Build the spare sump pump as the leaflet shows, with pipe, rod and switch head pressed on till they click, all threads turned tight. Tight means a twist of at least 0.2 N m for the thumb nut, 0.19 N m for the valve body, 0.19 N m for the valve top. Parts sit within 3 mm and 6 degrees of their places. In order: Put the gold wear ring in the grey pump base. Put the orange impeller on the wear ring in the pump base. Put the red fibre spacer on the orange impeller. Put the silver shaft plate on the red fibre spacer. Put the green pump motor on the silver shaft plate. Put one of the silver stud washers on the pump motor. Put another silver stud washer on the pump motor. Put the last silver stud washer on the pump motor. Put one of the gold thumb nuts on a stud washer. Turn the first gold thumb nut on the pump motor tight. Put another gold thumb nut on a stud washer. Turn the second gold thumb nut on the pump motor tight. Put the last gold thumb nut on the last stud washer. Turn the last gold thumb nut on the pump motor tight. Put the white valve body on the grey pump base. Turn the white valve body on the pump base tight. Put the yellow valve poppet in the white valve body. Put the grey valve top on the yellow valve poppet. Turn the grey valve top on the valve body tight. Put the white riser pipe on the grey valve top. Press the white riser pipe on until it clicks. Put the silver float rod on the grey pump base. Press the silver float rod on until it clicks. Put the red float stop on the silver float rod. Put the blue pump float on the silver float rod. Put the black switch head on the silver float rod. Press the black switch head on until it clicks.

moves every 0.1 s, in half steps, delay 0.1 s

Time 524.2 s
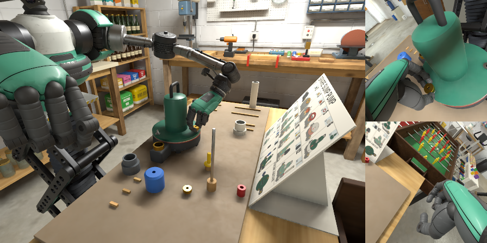C526 R465534302501600501594499465014t518526607i517568608m507543574r490541566l478539560e362514312 L512587416485598509587509549017t516472624i524439625m506440624r490460564l479461558e483524474

L501498504500420498500i499493500m500492501e512490620
L501498508498400498500t499500500i500496500m500496500
L501498506498396500500t500497500i500505500m500505500
L500498502498396500500i500504500m500505500e482478620
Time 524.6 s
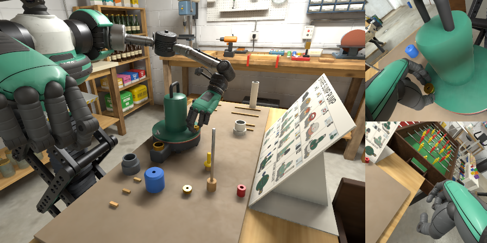C526 R465533302501600501594499465014t518526607i517568608m507543574r490541566l478539560e362513312 L513587417483599501548508587027t515474625i524432625m506432625r490460566l479461560e483523500

L498496500498418500500i500505500m500505500
L496496501498458500500i500505500m500505500
L498498498498508500500m500505500
L502500498500560500500i500505500m500501500
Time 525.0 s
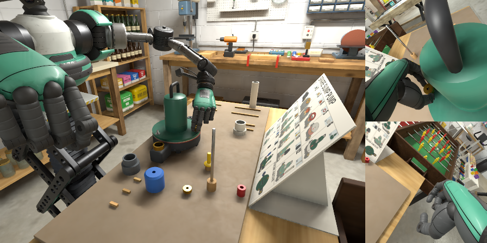C526 R465533302501600501594499465014t518526607i517568608m507543574r490541566l478539560e362514312 L513587417484599493505508600019t514473625i524439626m506438626r490460566l479461560e481520510

L500502498500592500500t501490498i499502499m500502499r500500499e521520400
L497500496500602500500t501480494i498507497m500507496r500500497l500500498
L497498496502602500500t500490498i499503499m500504499r500500499l500500499
L497498496502602500500t499502500i501500500m500500501r500500501l500500501
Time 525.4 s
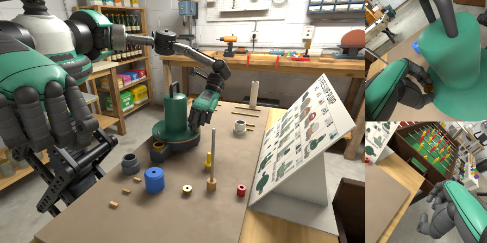C526 R466534302501600501594499465014t518526607i517568608m507543574r490541566l478539560e362514312 L513587417483599503566509575016t515471625i524440625m506439625r490460565l479461559e484524486

Lt499503500i501499500m500499500l500500501
L498500500502476500500t499504500i500498500m500498500e506492529
L503500504502420500500t499502500i500497500m500497500
L503498508498400500500t500502500i500497500m500496500
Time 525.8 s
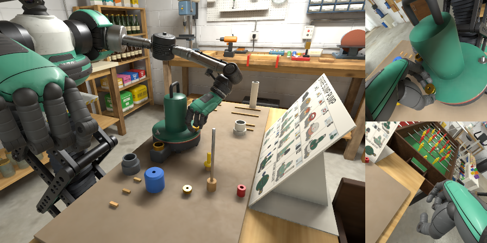C526 R465534301501600501594499465014t518526607i517568608m507543574r490541566l478539560e362513312 L512587416484598507577508564023t515476625i524438626m506438626r490460566l478461560e484524486

L501498506498396498500t500496500i499506500m500506500e489484641
L499498504498396498500i499506500m500506500
L498496500498418500500t500496499i499506499
L500496502498458500500t500494499i499502499m500503498
